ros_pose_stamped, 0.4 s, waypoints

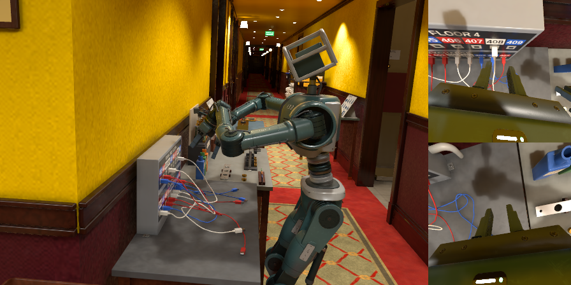R 459 -266 160, 34 0 -94, 0 -100 0, 29. L 527 -9 272, 57 -12 -81, -21 -98 0, 33. Base. Camera 287 1739 645, 8 -98 -20, -99 -9 4
right_pose: {position: {x: 0.4588, y: -0.2665, z: 0.1603}, orientation: {x: 0.985, y: 0.002, z: 0.174, w: 0.001}}
right_gripper: {position: 0.0288}
left_pose: {position: {x: 0.5273, y: -0.0090, z: 0.2723}, orientation: {x: 0.947, y: -0.102, z: 0.303, w: 0.033}}
left_gripper: {position: 0.0327}
base: {forward: 0.0000, left: 0.0000, turn_left: 0.000}

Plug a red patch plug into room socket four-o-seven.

right_pose: {position: {x: 0.4590, y: -0.2663, z: 0.1604}, orientation: {x: 0.985, y: 0.002, z: 0.174, w: 0.002}}
left_pose: {position: {x: 0.4973, y: -0.0167, z: 0.2588}, orientation: {x: 0.893, y: -0.334, z: 0.282, w: 0.107}}
base: {forward: 0.0001, left: 0.0000, turn_left: 0.000}
